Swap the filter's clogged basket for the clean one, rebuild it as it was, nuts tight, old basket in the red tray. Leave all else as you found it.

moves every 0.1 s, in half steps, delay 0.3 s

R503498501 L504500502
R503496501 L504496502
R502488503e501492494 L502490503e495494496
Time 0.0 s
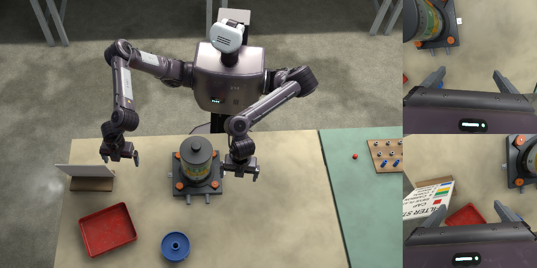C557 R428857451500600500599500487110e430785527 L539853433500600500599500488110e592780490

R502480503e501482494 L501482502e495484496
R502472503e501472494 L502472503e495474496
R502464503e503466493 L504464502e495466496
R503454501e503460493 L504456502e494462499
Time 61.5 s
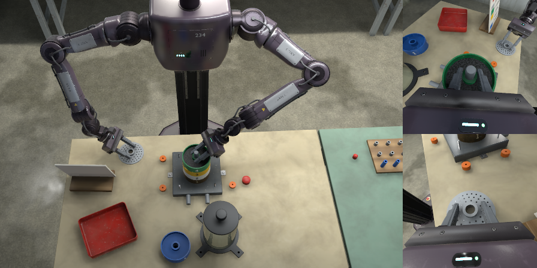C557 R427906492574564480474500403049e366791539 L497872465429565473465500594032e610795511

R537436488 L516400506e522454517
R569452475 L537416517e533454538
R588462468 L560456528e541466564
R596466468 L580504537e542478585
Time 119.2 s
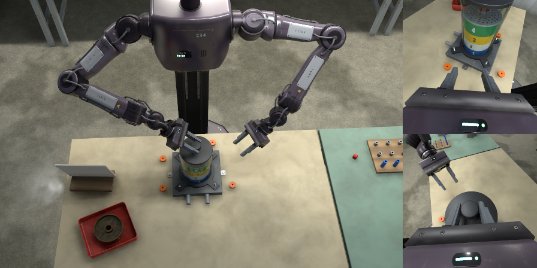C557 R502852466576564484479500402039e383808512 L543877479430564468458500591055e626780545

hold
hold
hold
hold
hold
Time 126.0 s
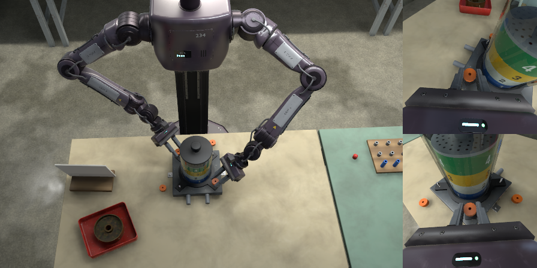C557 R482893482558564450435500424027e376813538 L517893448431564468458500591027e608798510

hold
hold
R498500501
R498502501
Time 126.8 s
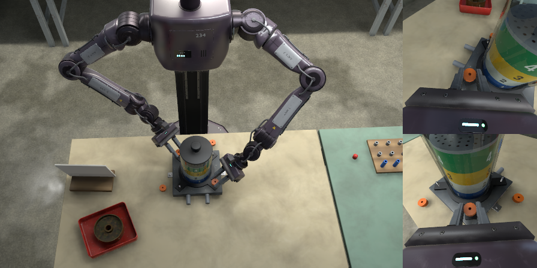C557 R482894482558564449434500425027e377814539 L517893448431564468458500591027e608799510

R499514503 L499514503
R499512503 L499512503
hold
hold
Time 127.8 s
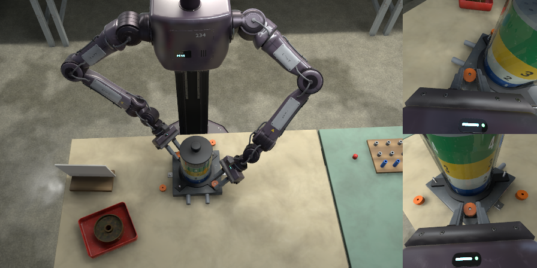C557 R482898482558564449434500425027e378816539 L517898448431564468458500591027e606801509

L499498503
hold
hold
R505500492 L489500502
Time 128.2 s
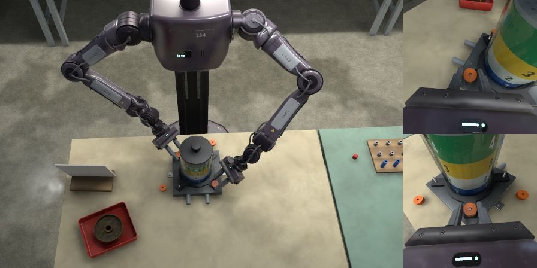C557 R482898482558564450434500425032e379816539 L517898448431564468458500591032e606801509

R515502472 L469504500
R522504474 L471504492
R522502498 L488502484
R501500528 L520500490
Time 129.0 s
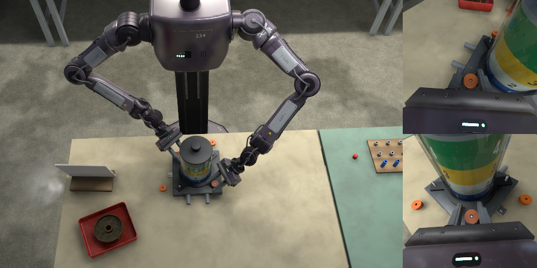C557 R484899481557564449434500425033e381819538 L515899446430564469459499591033e603803507

R536498449 L448502493
R550498452 L443502477
R536498486 L468500475
R503498527 L513498487
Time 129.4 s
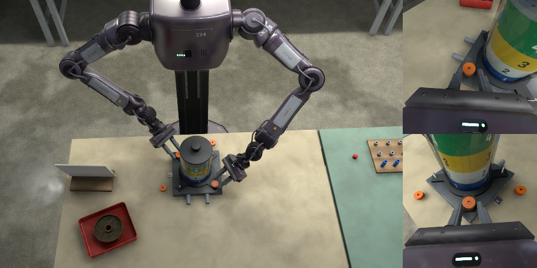C557 R480899483558564450435500424032e377814540 L519898449431564467457501590033e607801511

R466498555 L554496511
R452500552 L563496524
R464500518 L533496529
R496500479 L488498515e497498495
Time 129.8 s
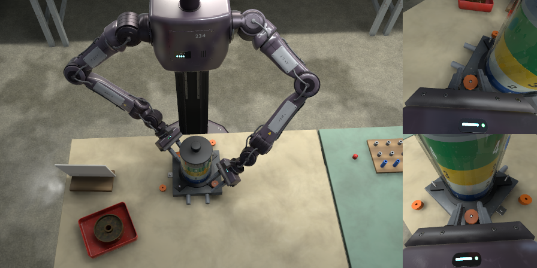C557 R482899483558564449434500425032e379817539 L517899447430564469459499591033e605802509

R535500447 L447502491
R548502453 L438502477
R535500485 L468502475
R504498526 L514498489
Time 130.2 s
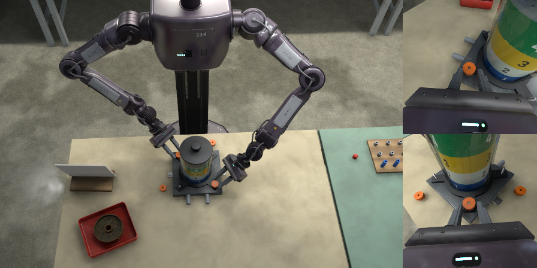C557 R480899483558564450435500424032e377814540 L519898449431564466457501590033e607801511

R467496556 L554496511
R451498550 L562496523
R464500518 L533496526
R496500479 L488498515
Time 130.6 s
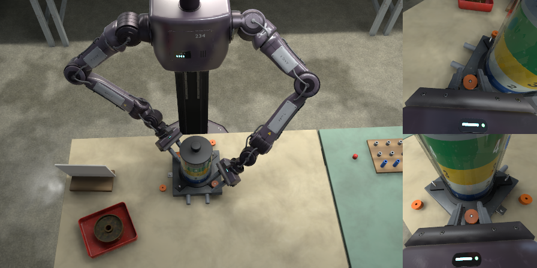C557 R484899481557564449434500425033e381819538 L515899446430564469459499591033e603803507

R535500447 L447502491
R548500453 L441502478
R535498485 L470502474
R504498528 L513498487
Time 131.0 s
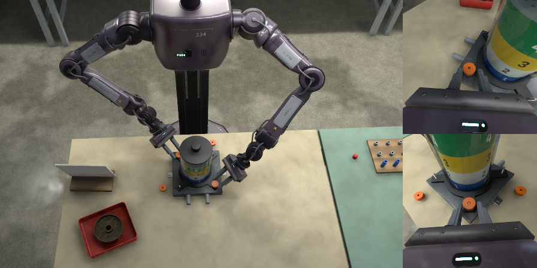C557 R480899483558564450435500424032e377814540 L519898449431564467457501590033e607801511

R465498557 L554496511
R451500550 L563496524
R466500517 L533496529
R498500478 L486498516
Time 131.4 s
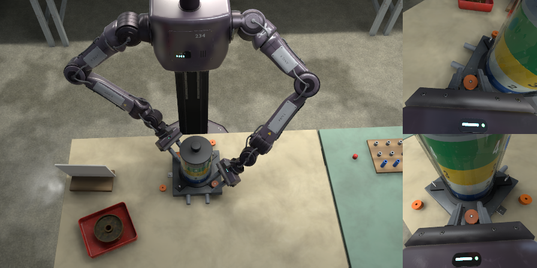C557 R482899483557564449434500425032e379817540 L517899447430564469459499591033e605802509

R536500449 L447502491
R548500456 L438502477
R534498486 L470502474
R504500528 L515498486
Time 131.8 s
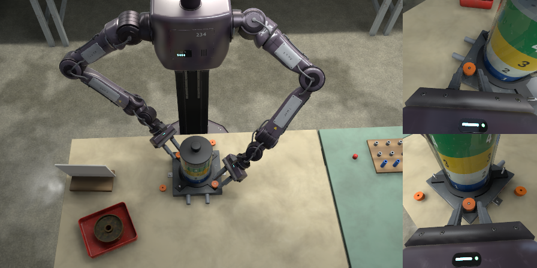C557 R480899483558564450435500424032e377814540 L519898449431564466457501590033e607801511

R467498556 L555496512
R451500550 L561496525
R464500518 L534496528e520486516
R497500481 L488498515
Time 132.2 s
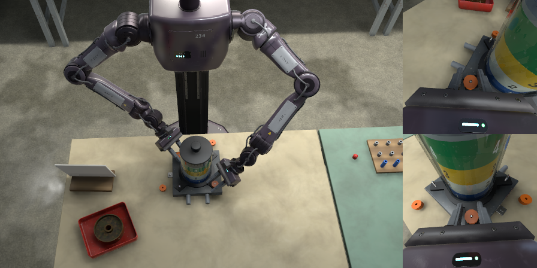C557 R484899481557564449434500425033e381819538 L515899446430564469459499591033e603803507

R536500449 L449500490
R549500455 L443502477
R536498486 L470502474
R504498526 L515498486
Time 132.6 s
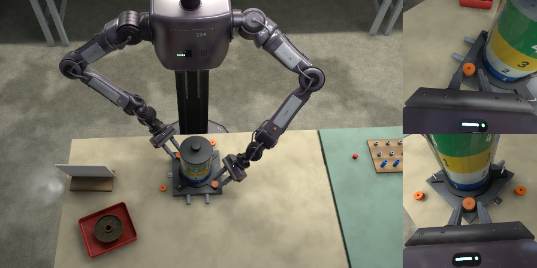C557 R480899483558564450435500424032e377814540 L519898449431564467457501590033e607801511

R466498555 L552494512
R449500551 L560494524
R463500521 L533496529
R498500478 L487498517
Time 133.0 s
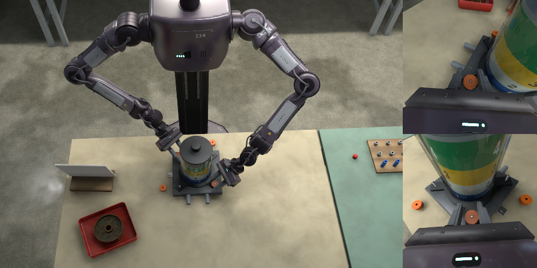C557 R484899481558564449434500425032e381819538 L515899446430564469459499591033e603803507

R535500447 L447502491
R547500454 L438502477
R535500488 L470502474
R520500513 L496498479
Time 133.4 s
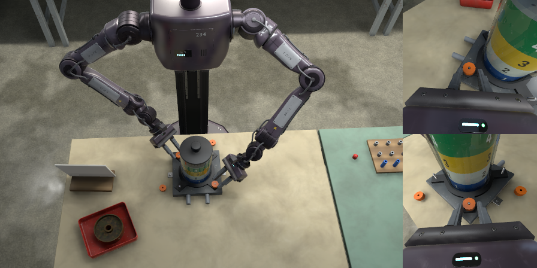C557 R480899483558564450434500424032e377814540 L519898449431564466457501590033e607801511

R511496517 L505496490
hold
hold
hold
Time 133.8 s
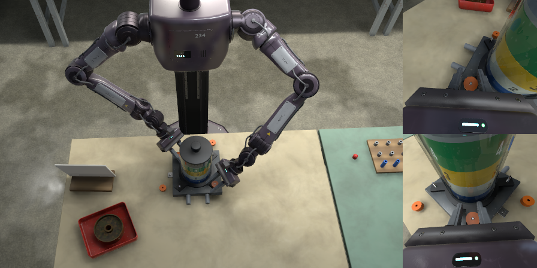C557 R487899480558564449434500425032e382820538 L513899445430565469458499591033e602803507

R473502532 L539496506
R445502551 L566496522
R448504542 L553496528
R475500502 L512496523
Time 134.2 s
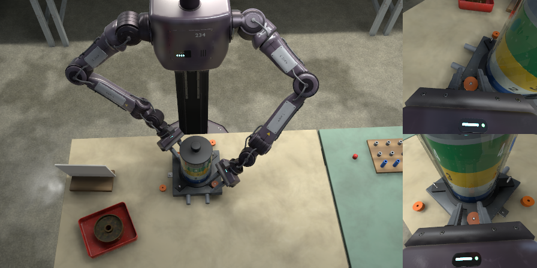C557 R487898480558564449434500425032e382820538 L513899445430564469459499591033e602803506

R516500462 L465500505
R548502448 L440502484
R546500468 L452504476
R522498505 L489500479
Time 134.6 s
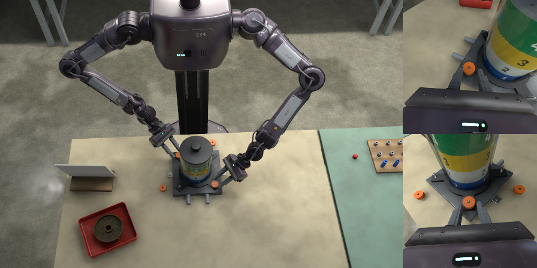C557 R479899484558564450434500424032e377814540 L520898450431564467457501590033e608801512

R483498544 L537496498e511486502
R453498556 L562494520
R448506542 L549496526
R473502505 L512496523
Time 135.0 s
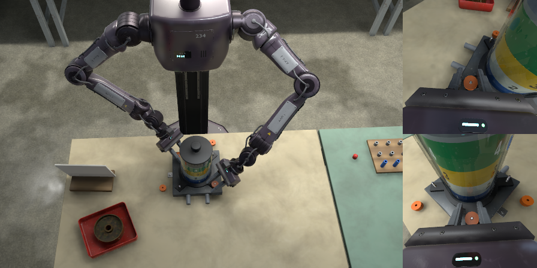C557 R486899480558564449434500425032e382820538 L514899446430564469459499591033e603803507

R514498463 L465498505
R547500447 L439500482
R547502466 L451504474
R525498503 L489502479
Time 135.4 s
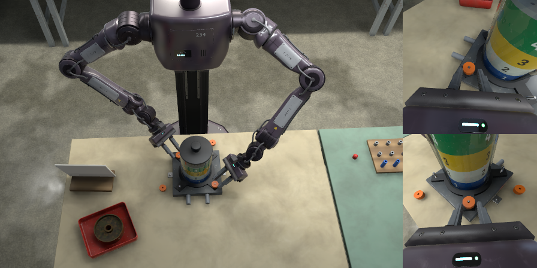C557 R478899484558564450434500425032e377814540 L521899450431564467457501590033e608800511

R486498545 L537496498
R453498556 L564494519
R448506542 L549496526
R471502507 L513498525
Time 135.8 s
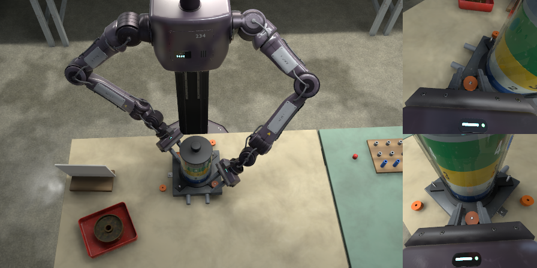C557 R486898480558564449434500425032e382820538 L513899446430564469459499591033e603803507

R514498463 L468498506
R548500448 L440502484
R547504466 L450504473
R525500503e515516493 L484500475
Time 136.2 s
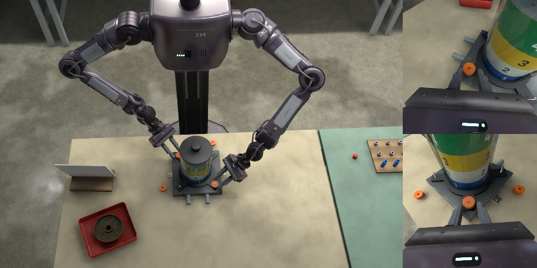C557 R480898483558564450435500424032e378815539 L519898450431564466457501590033e607801511

R483500544 L532498499
R452496554 L561494518
R448504542 L550496527
R473502505 L517498527
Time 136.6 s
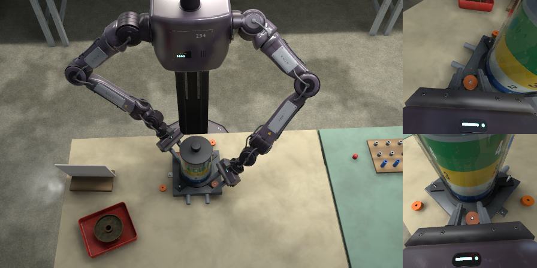C557 R486899480558564449434500425032e382820537 L514899446430565469459499591033e603803507

R514500463 L468498506
R548500448 L439502482
R545500467 L444502471
R526498500498498501500 L482502476
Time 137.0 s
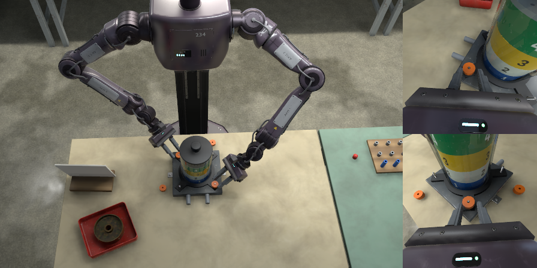C557 R478899484558564450434500424032e377813540 L521899450431564467457501590033e608801512

R493500526498484501500 L513498499500496500500
R472498527499470498500 L527494513497488499500
R475500520500464500500 L523496514500486500500
R492500510500466500500 L509498506500486500500
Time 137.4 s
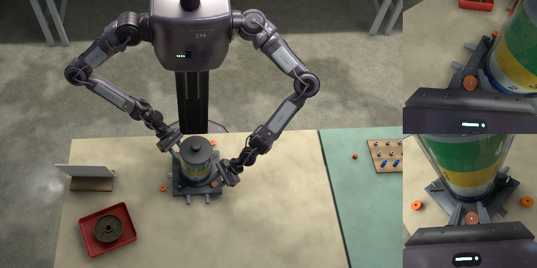C557 R486899480559564451436500423032e382819537 L513899446431565468458499591033e603803507

R501500502500480500500
R500498500500494500500
L501498502
R501498502500500500468 L500498504500500500468
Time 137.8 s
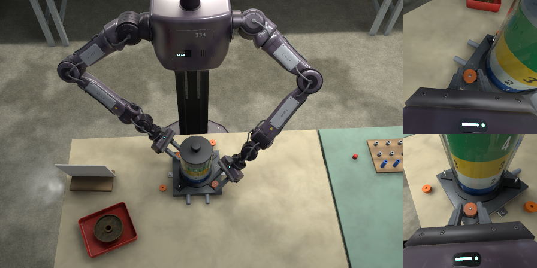C557 R482899483569564466456500410032e377812534 L517899447435565461449500586032e606803511

hold
hold
hold
hold
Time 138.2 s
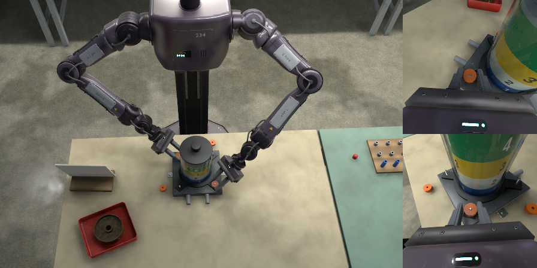C557 R482899483569564467457500410032e377812533 L517899447435565461449500586032e606803511

hold
R499498503500502500500 L500498500500502500500
R498498501500516500500 L498500501500516500500
R498498501500532500500 L499500503498532501500e486484471
R497498499500540500500 L500498504498538501500
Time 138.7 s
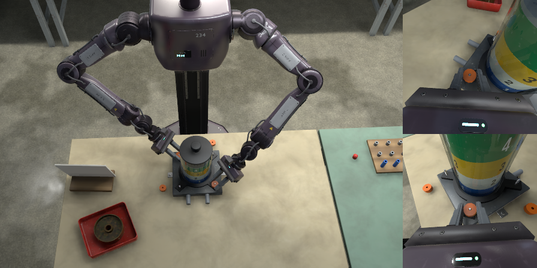C557 R482899483569564467457500410028e377812533 L517899448434565461449500586028e606803511

R497498499500542500500 L500500504499538498500
R497498499500544500500 L500500504499538498500
R498500501500542500500 L500498504499538498500
R498500501500526500500 L501498502499524498500
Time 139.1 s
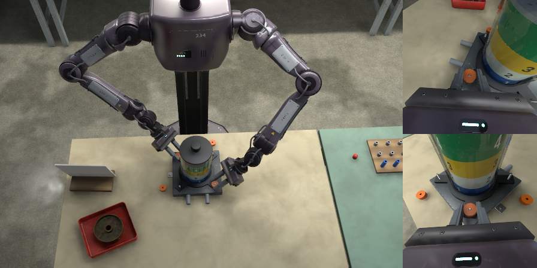C557 R482899482561564454440500420028e378815536 L517899448427564477469500595027e604801507

hold
hold
R498498501500520500500 L501498502498520501500
R498498501500536500500 L500498504498536501500
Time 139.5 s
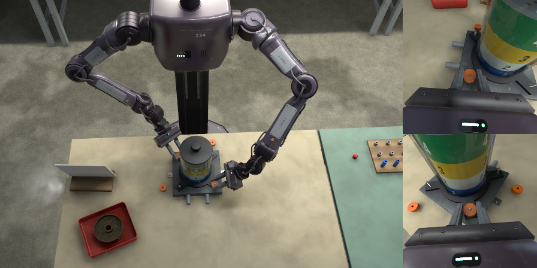C557 R482899482550564442424500435029e381820541 L517899448424564492489500599027e600799501

R498498501502542499500 L500500504499542498500
R497498502502538499500 L500500504499538498500
R499500503500524500500 L501500502500526500500
R499500503
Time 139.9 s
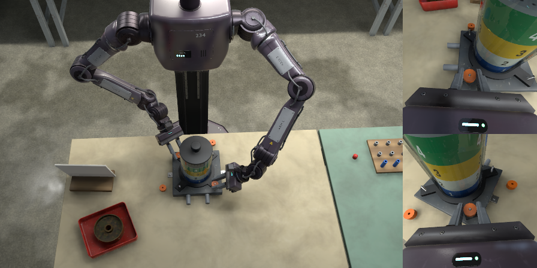C557 R481899482539564434414499448029e384824544 L517899449423564504505500600027e596798497

hold
hold
R501500502502500499516 L501500502499504498517
hold
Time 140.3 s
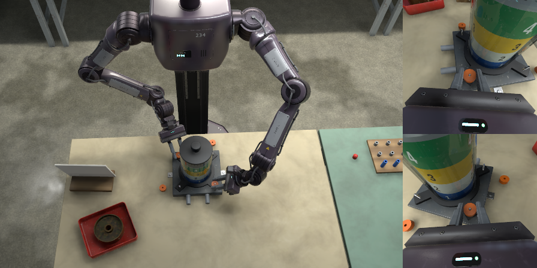C557 R481899482529564429408499461027e391830548 L517899449425564514518500598027e590797492

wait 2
L501498502500502500500
L499498503
R496484512 L507486500
R489462528 L522466498
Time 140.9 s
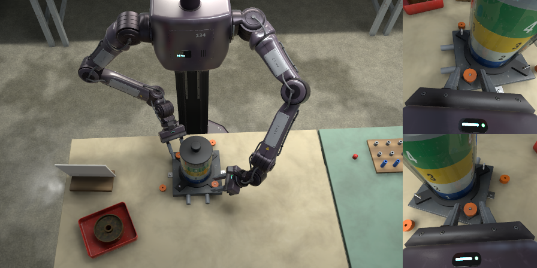C557 R481899482529565430408500461043e390830548 L517899449425565515519500598044e590796492

R477454524500494500500 L536454508500494500500
R465460496499482498500 L537454529500486500500
R459476462497470499500 L525468551500476500500
R459498439498464501500 L507490567500470500500
